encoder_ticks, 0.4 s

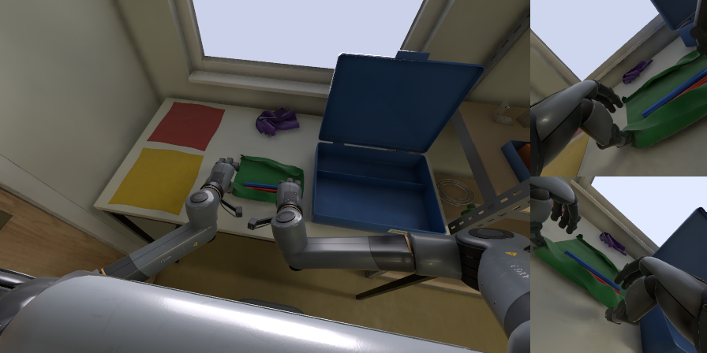R joints 43 34 -96 105 -17 -79 110, 468 12 840, 31 1 -95, 95 2 31, 50, tips 17 14 124, 27 80 125, 6 80 124, -16 80 121. L joints -8 38 -38 102 -45 -35 84, 519 195 835, 45 0 -89, -89 0 -45, 50, tips 17 -14 123, 27 -80 125, 6 -80 125, -16 -80 121. Torso joints 734. Base. Head 10 56. Camera 120 12 1476, 55 10 -83, 17 -99 0
2532,2436,957,3242,1856,1153,3296,50,17,14,124,27,80,125,6,80,124,-16,80,121,1956,2477,1616,3210,1540,1649,2999,50,17,-14,123,27,-80,125,6,-80,125,-16,-80,121,734,0,0,2048,2161,2686

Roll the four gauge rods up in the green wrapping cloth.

2532,2436,957,3242,1856,1153,3296,50,17,13,124,27,80,125,6,80,124,-16,81,121,1954,2474,1615,3209,1534,1652,3001,46,17,-18,123,27,-77,125,6,-77,125,-16,-77,121,734,0,0,2048,2160,2686
